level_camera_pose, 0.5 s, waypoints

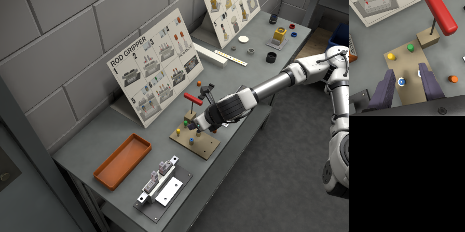R 78 867 651, -39 84 37, 74 4 67, 38. Base. Camera 1854, 0 78 62, 100 0 0
R519717413461584537574504567038 B500500500

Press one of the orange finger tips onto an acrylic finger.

R541727421430564532543502590038
